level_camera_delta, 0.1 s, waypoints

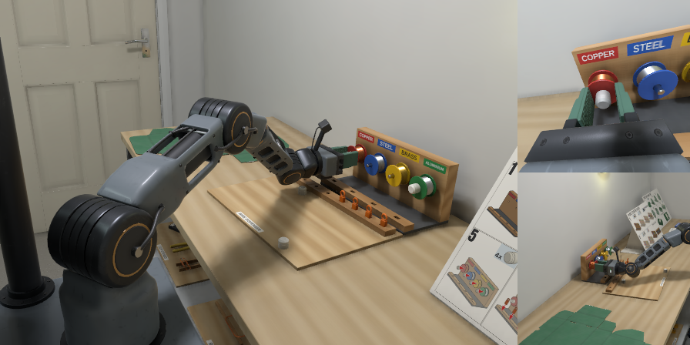R 245 423 1202, 89 0 46, 46 0 -89, 36. Base. Camera 1314, 1 37 93, 100 -2 0

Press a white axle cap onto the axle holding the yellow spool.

R486500491501500500500 B500500500
